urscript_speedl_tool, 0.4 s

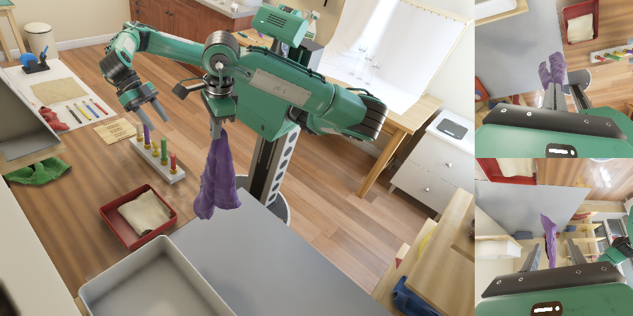R -169 569 750, 66 64 -40, 49 4 87, 54. L 8 453 580, 3 100 4, -38 -3 93, 2. Base. Camera 1727, 10 67 74, 99 -14 0

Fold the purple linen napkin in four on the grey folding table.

speedl(in_tool([0.038, -0.010, 0.044, 0.22, -0.55, 0.19]), a=5) # right
rq_move(131) # right
speedl(in_tool([0.002, 0.004, 0.000, 0.04, 0.07, 0.45]), a=5) # left
rq_move(255) # left
set_base([0.000, 0.000, 0.000])
